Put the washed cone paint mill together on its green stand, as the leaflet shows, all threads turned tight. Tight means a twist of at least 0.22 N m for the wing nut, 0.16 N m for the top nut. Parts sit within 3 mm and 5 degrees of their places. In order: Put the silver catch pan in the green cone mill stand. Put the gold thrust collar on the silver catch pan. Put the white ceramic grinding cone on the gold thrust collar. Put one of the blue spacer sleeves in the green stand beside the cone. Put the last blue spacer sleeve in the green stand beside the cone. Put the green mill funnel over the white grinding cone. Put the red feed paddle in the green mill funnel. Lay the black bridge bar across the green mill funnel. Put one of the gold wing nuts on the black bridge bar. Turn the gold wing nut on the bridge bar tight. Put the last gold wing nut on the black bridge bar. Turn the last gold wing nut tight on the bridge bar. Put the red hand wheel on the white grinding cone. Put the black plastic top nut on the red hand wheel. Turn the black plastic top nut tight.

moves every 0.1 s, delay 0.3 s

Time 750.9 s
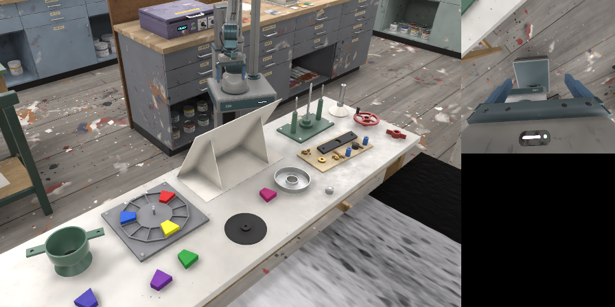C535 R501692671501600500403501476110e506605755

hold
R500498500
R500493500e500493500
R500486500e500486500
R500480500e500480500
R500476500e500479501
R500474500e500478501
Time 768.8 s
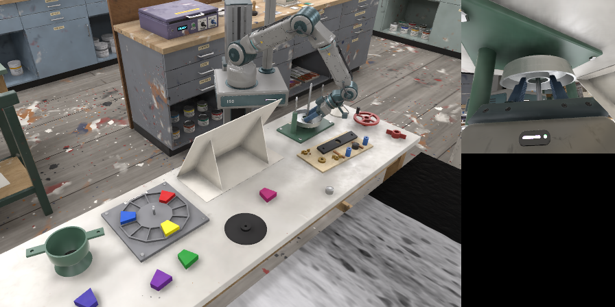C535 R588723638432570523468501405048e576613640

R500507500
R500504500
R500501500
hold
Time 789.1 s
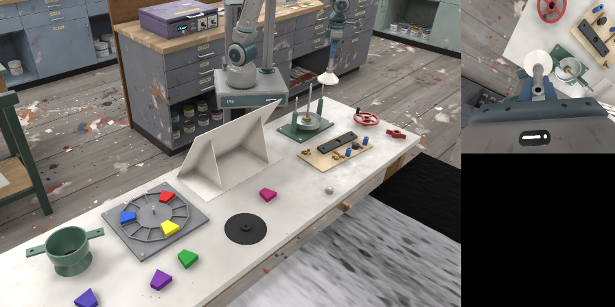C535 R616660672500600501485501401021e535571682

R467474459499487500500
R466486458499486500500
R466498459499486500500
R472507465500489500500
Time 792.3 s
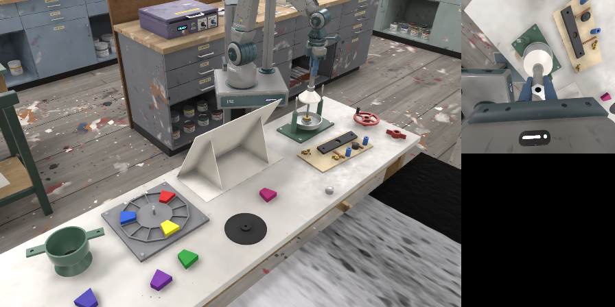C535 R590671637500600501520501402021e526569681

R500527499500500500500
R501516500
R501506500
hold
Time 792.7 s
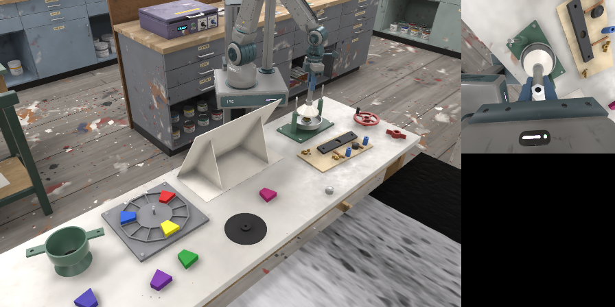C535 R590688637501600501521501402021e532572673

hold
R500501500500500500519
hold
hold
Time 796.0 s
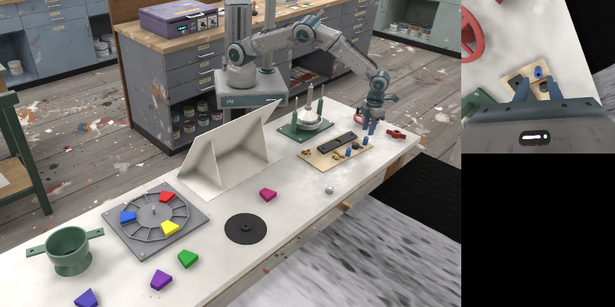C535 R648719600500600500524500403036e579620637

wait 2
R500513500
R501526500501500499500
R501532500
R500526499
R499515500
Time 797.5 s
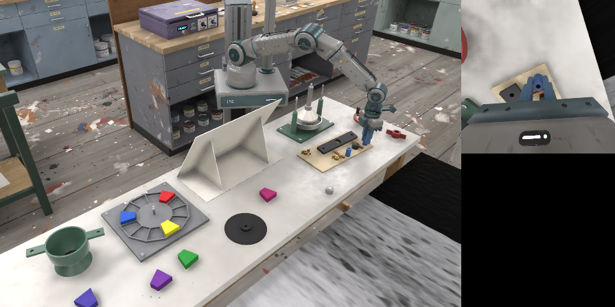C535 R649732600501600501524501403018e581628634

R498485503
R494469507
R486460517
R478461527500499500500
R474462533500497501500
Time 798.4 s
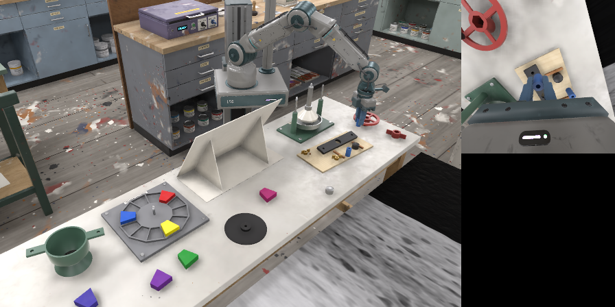C535 R639712612501600500527500404018e572608641

R471465537500497501500
R471467538501497501500
R471468538501497501500
R470469538500497501500
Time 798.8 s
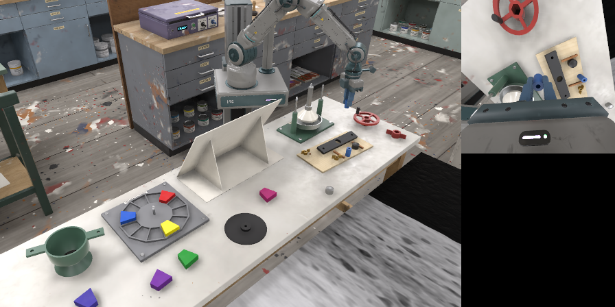C535 R628697626501600500530499405018e560590652

R471471538500497501500
R474481534500497500500
R479492527
R486501519
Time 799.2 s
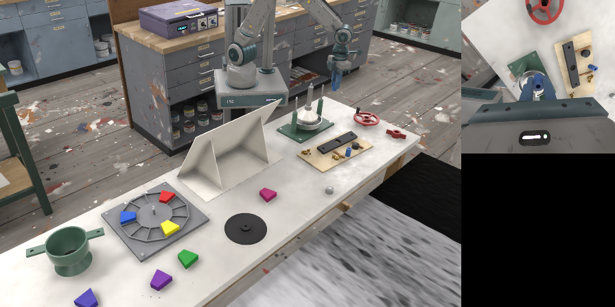C535 R615684642500600500535500406018e546578664

R492505511501499501500
R496504505
hold
hold
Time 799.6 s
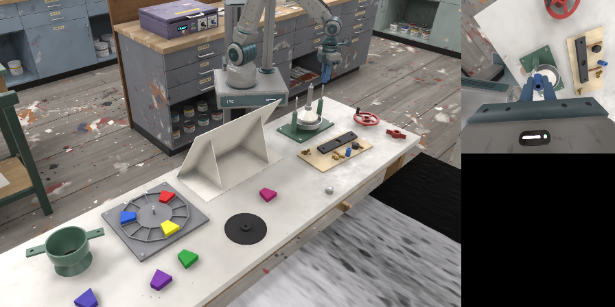C535 R608681652501600499536499407018e537573674

R500500500
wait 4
R500503500
R501507500
R501510500
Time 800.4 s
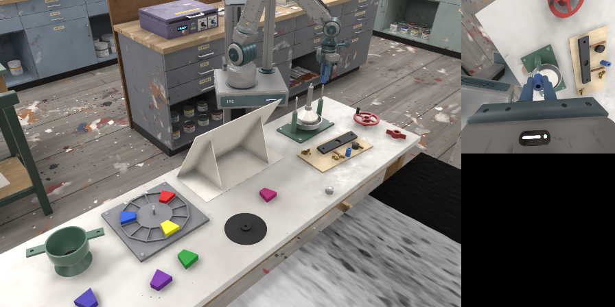C535 R607682653500600500537500407018e537573674

R500511500
R499511500
R500511500
R500511500
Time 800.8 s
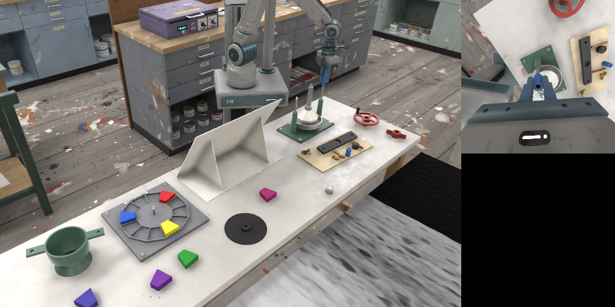C535 R607685653500600500537500407018e539573673

R500511500
R500507500
hold
hold
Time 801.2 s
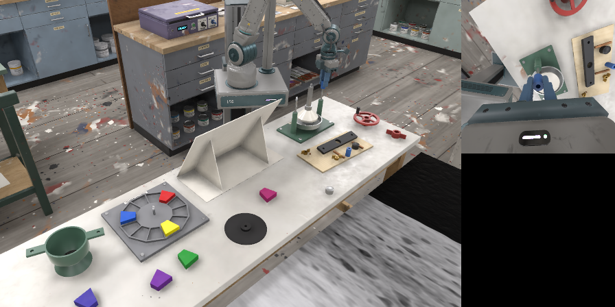C535 R607689653500600500537500407018e541574671

R500512500
R500524500
R500529500
R500524500
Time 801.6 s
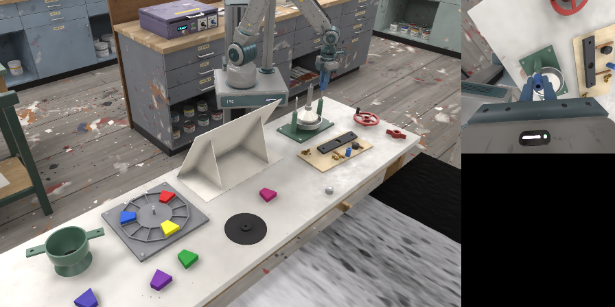C535 R607691653500600500537500407018e542575670

R500517500
R500512500
hold
R500502500
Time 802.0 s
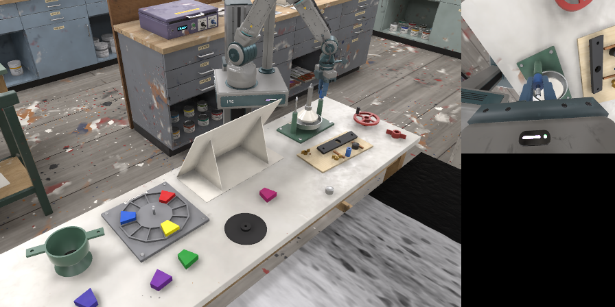C535 R607702653500600500537500407018e548578666

hold
hold
R500502500500500500517
hold
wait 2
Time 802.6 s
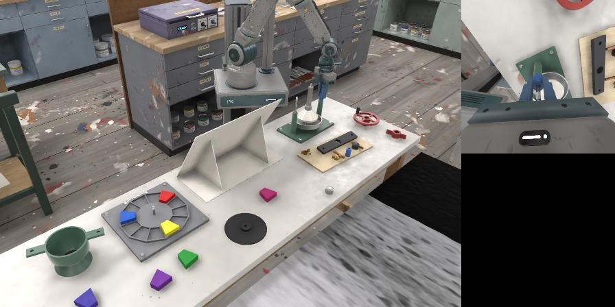C535 R607704653500600500537500407018e549579665

hold
hold
R500487500
R500472500
R500458498
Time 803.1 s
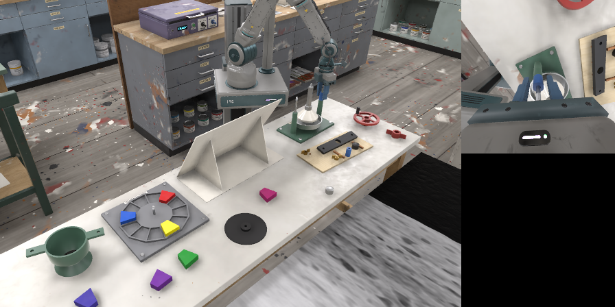C535 R607704653500600500537500407035e549579665

R501453494
R504460480
R507474465
R510495454
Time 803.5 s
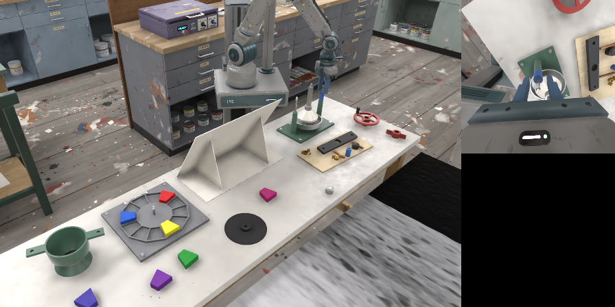C535 R607694653500600500537500407035e544576669

R511511452500499500500
R511520452e521517471
R510523452
R510524454
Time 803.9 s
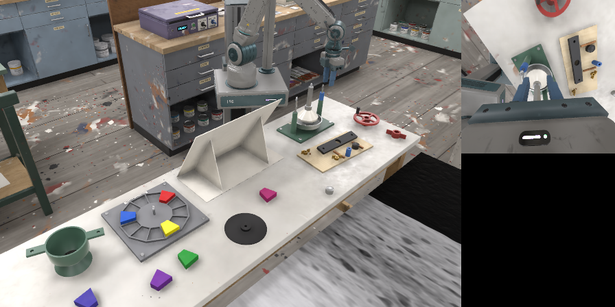C535 R610683640500600500537500407035e541575667

R510525454499499500500
R510526454
R511527455500499500500
R510528455
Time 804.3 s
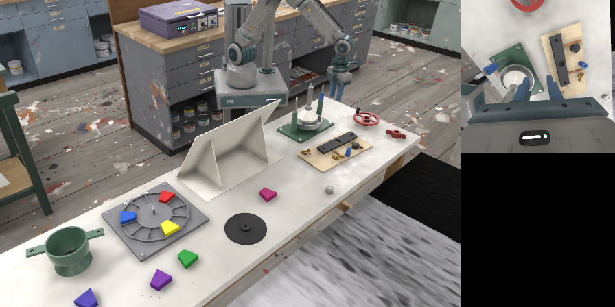C535 R615692621500600501538500408035e549583654

R509529456499499500500
R510530457
R510529459
R508526464
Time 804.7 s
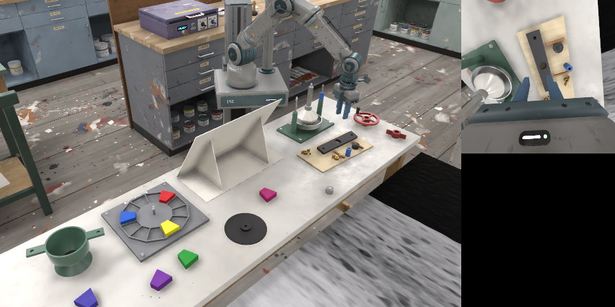C535 R619702604500600501539501408035e557596640

R506520472500499499500
R504513481
R503509488
hold
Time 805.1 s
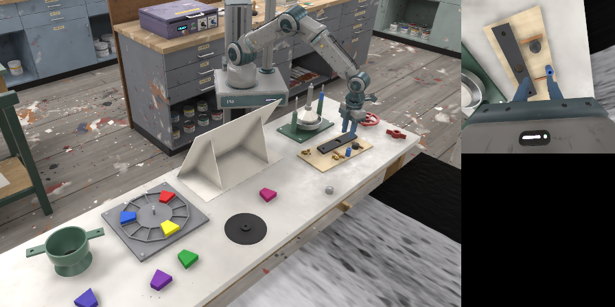C535 R623715585500600500540500408035e562610629

R501501498
hold
hold
hold
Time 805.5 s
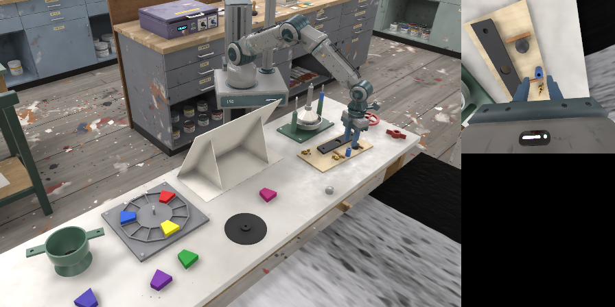C535 R624720579500600501541500409035e564617626

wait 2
R500513500
R501526500
R501531500
R500525500
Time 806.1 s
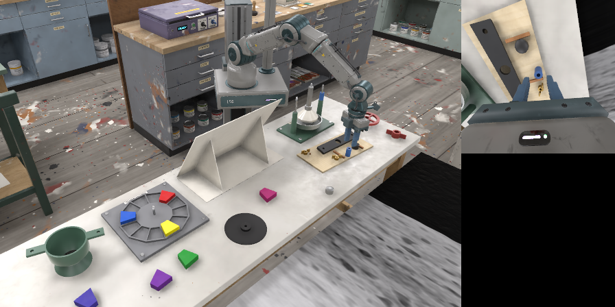C535 R625720579501600500541500409035e564617626

R499515501500501500500
hold
R501500500500500500500
R500499500500500500465
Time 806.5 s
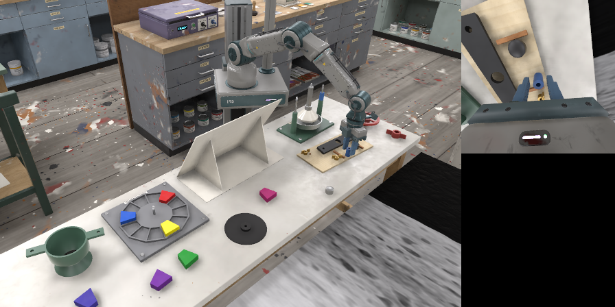C535 R625730579500600500541500409035e566623624

hold
hold
hold
hold
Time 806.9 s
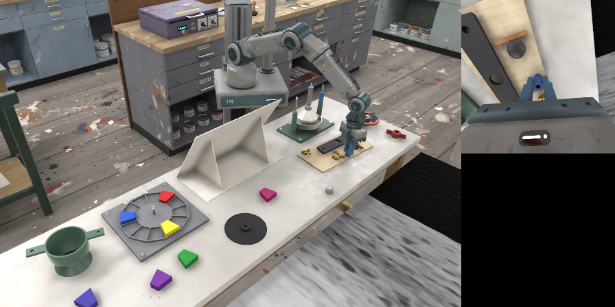C535 R625732579500600501540501408019e567623623

hold
R498484502
R494469506
R483460514
R472462523
R466462527
R465463529500501500500
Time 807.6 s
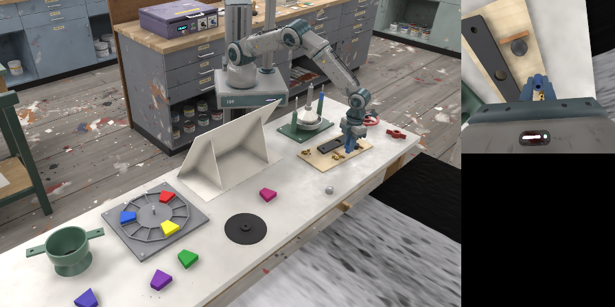C535 R624726580500600500540500408018e565619625

R466464529
R465465530501501501500
R464465530501501501500
R464466530
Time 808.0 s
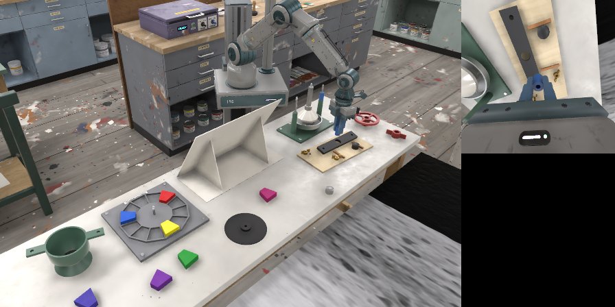C535 R611710590501600499540499408018e554599634

R464467531501501500500
R463468531
R462469532501501500500
R463472532
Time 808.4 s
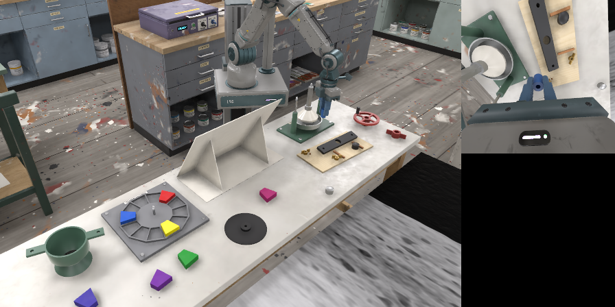C535 R597695602500600500539499408018e541584647

R467481528501501501500
R473491523
R482500515
R489505509
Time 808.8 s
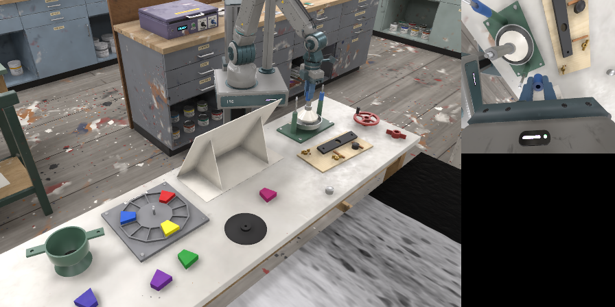C535 R581683615501600500538499407018e528573665

R495504504500500500500
hold
hold
R500500500
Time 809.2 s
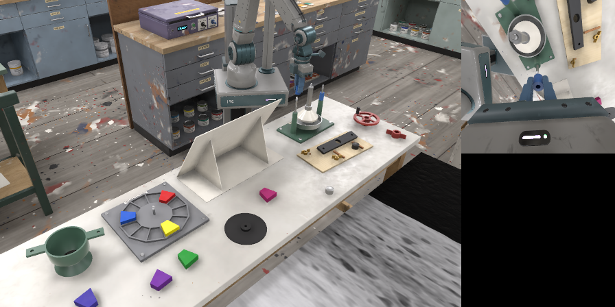C535 R573681622500600500537500407018e524570674

hold
hold
hold
hold
R500504500
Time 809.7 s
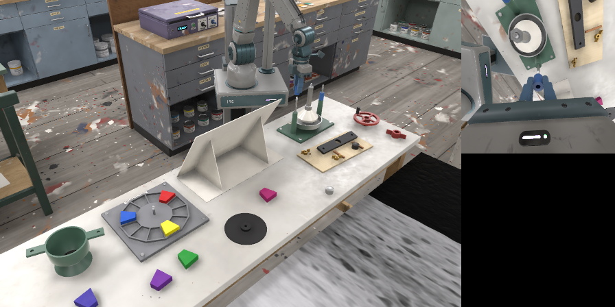C535 R573682622500600500537500407018e524570674

R500508500
R500510499
R500510499
R501511500
R501512500
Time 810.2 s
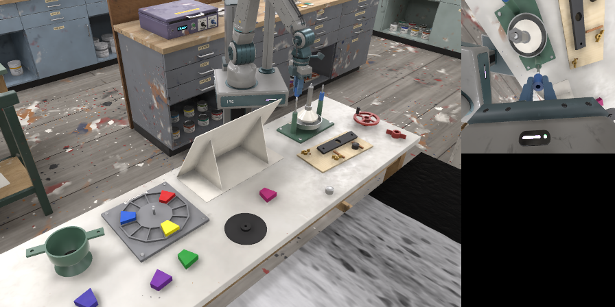C535 R573684622500600500537500407018e524570673

R500512500
R499511500
R499506500
R500502500
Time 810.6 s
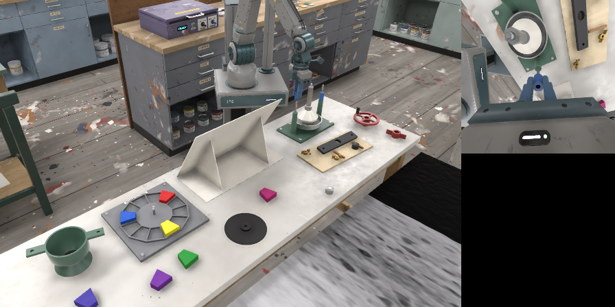C535 R573689622500600500537500407018e526571670

hold
hold
R500512500
R500524500
R500529499
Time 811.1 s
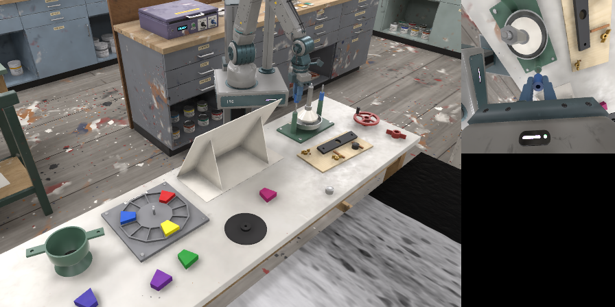C535 R573691622500600500537500407018e527572668

R500525500
R500518500
R500511500
R500505500
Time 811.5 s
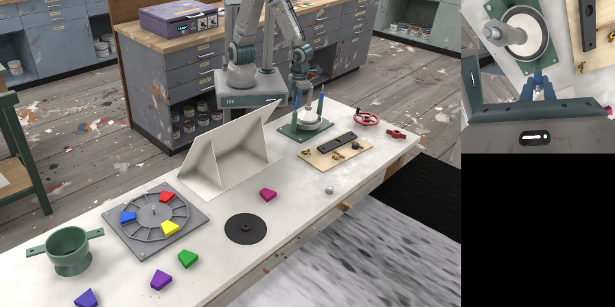C535 R573699622500600501537501407018e529574662

hold
hold
R500502500500500500517
hold
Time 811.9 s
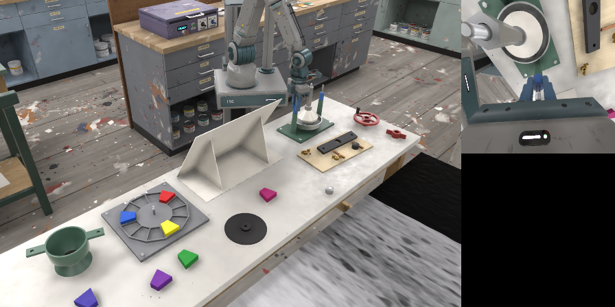C535 R573704622500600500537500407018e531576658

hold
hold
hold
hold
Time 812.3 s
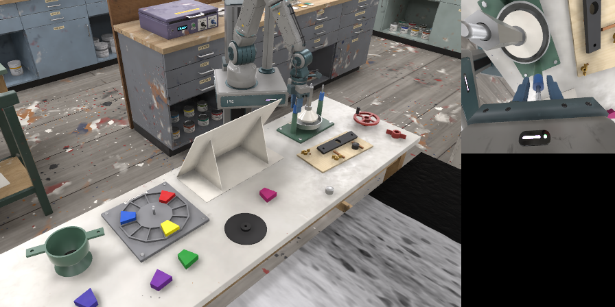C535 R573704622500600500537500407035e531576658

R500487500
R500472500
R499457500
R499450501
R500446500
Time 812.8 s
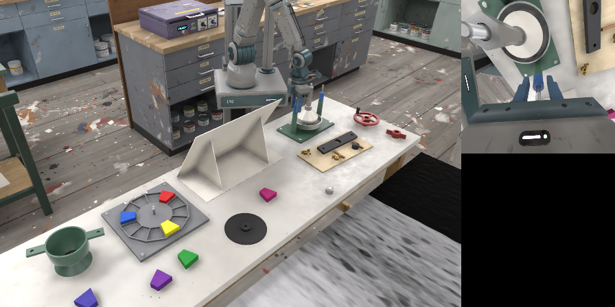C535 R573703622500600500537500407035e531575659

R500446501
R500446500
R500446500
R500445500
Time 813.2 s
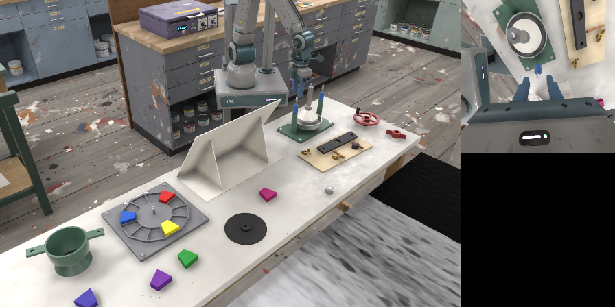C535 R573683622500600499537499407035e524570673

R499447500
R499455500
R500465500
R500476500
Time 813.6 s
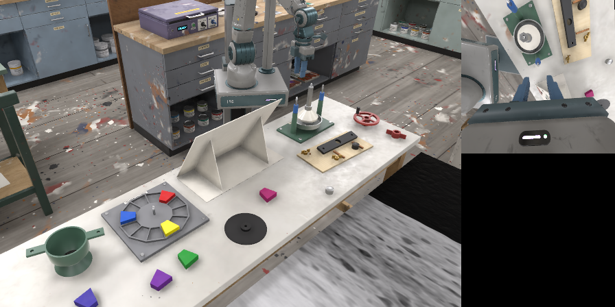C535 R573660622500600500537499407035e520568685

R500485500
R500492500
hold
hold
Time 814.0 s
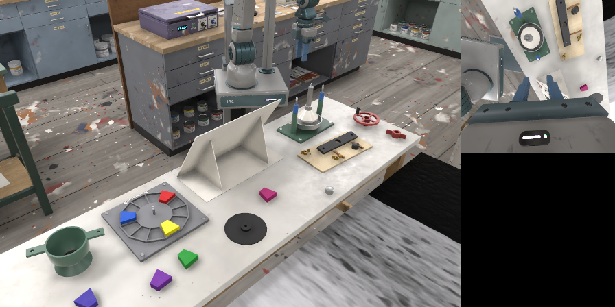C535 R573644622500600500537500407035e518568690

hold
B500500497
B500500488
B500500474
R499500499 B500500459
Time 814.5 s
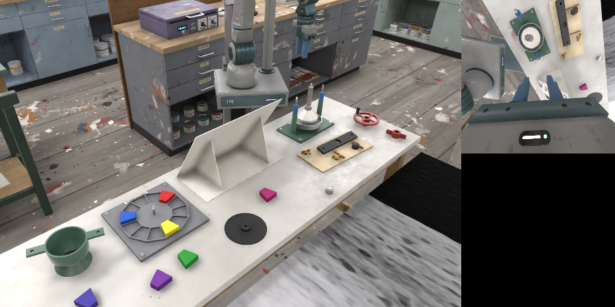C535 R573642622500600500537500407035e518568690

B500500447
R499500499 B500500437
R499500500500501500500 B500500430
B500500424
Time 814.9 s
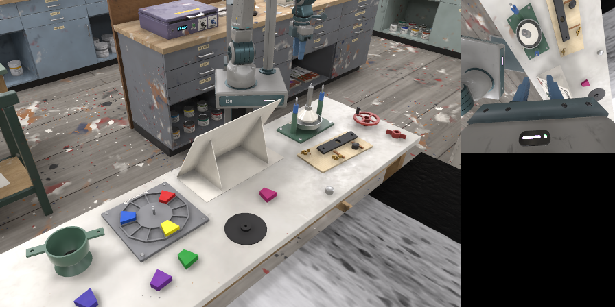C535 R567642619500600500532500405035e517568690

R499500500 B500500421
B500500420
B500500422
B500500426
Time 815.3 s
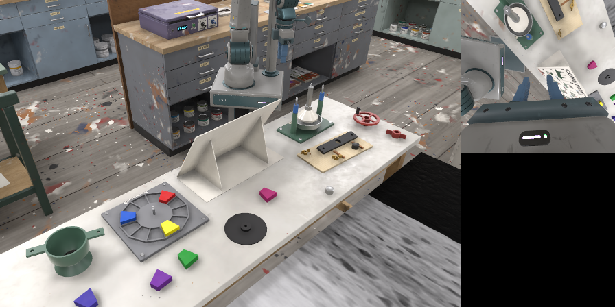C535 R549642609500600500512500401035e514568689

B500500433
B500500442
B500500453
B500500466
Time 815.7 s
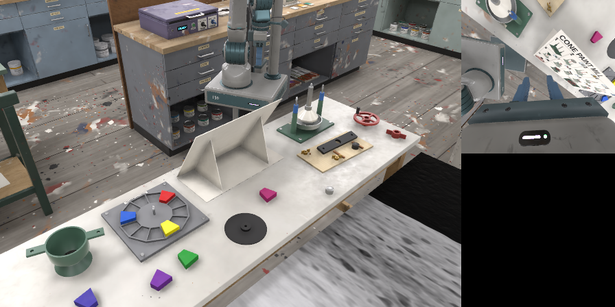C535 R526642604500600500489500401035e510568690

R501500500 B500500480
B501500492
R501500500500499500500 B505500497
B513500496
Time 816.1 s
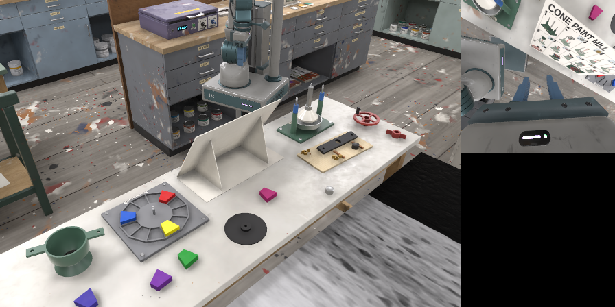C535 R511642603500600500475500403035e507568690

B521500491
B530500485
B537499481
B544499478
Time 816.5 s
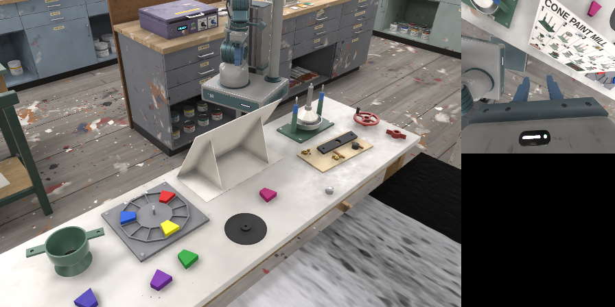C535 R508642601500600500474500403035e506568688

B551499475
B557499473
B562498470
B566498468
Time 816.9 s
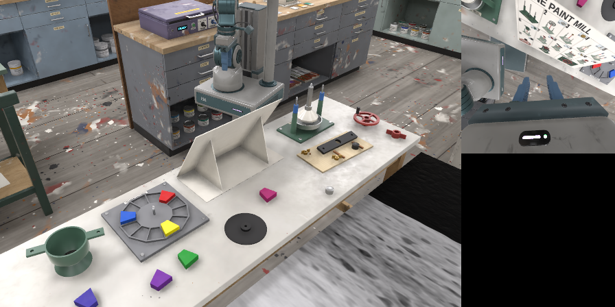C535 R495642589500600500469500405035e497568676

B569498467
B572498467
B574498465
B575497465
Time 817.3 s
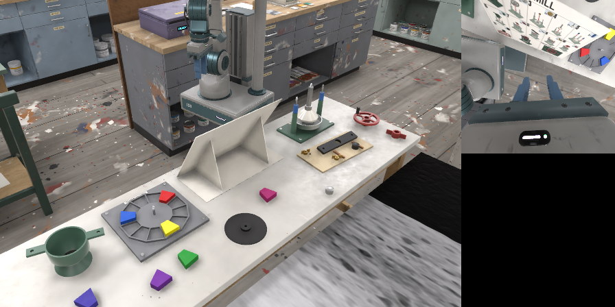C535 R471642570500600500461500408035e480568657

B574497465
B572497466
B570498469
B567498470
